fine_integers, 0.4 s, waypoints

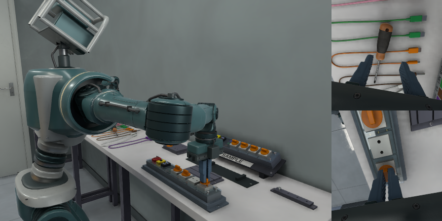R 338 -376 926, 0 0 -100, 100 0 0, 7. L 460 591 963, 1 -1 -100, 96 -29 1, 50. Base. Camera -197 -939 1288, 56 81 -18, 82 -57 -1
33808,-37623,92620,22152,22247,23,665,46044,59050,96319,25079,18702,78,5017,0,0,0

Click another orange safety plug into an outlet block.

33735,-37659,90707,22102,22295,-46,0,46031,59027,96312,25100,18679,97,5017,2,63,2
